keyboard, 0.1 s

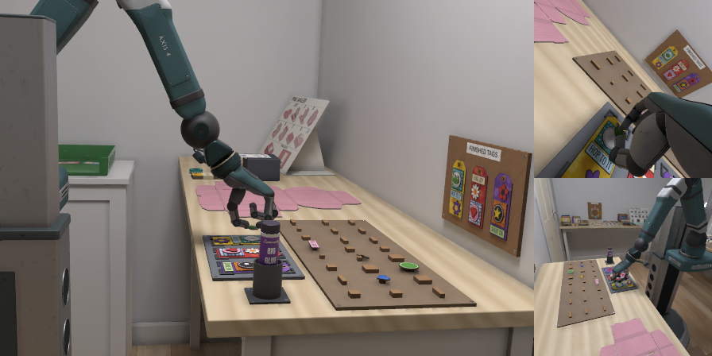R -16 318 1201, 1 100 -4, 98 0 22, 6, tips 17 32 107, 18 60 109, 6 44 67. Base. Camera 343, 1 17 99, 100 -4 0

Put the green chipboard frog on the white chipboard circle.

> f5 x4
